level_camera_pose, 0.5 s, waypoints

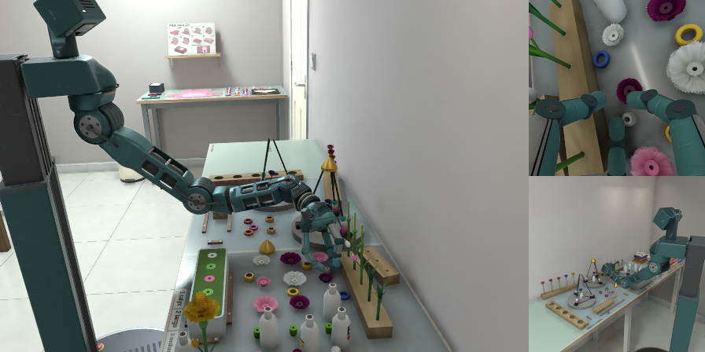R 146 584 873, 19 75 -64, -58 61 54, 27, tips 0 -22 153, 19 11 152, -19 11 152. Base. Camera 620, -1 36 93, 100 3 0
R537646468519575436442561554027t500500500i500500500m500500500 B500500500

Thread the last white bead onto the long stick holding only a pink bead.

R532647467506587451456546577027
